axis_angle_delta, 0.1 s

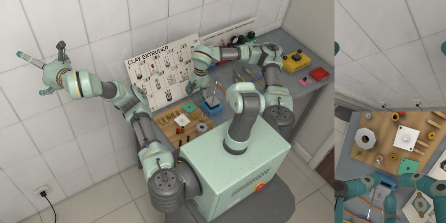R 442 -213 194, 0 -1 -100, 100 -10 0, 31, tips 0 -23 146, 20 12 146, -20 12 147. L 572 355 543, 91 24 -35, 25 -97 -2, 142, tips 0 82 147, 71 -41 147, -71 -41 147. Base. Camera -254 419 1236, 52 -35 -78, -54 -84 1

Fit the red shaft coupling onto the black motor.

right position: -1.0 5.6 -2.9; rotation: 0.05 0.04 1.00 6.5; gripper: 3.0; thumb: 0.0 0.1 0.0; index: 0.0 -0.1 0.0; middle: 0.0 -0.1 0.0
left position: 0.0 0.0 -0.1; rotation: -0.68 0.73 -0.13 0.1
base: 0.0 0.0 0.0
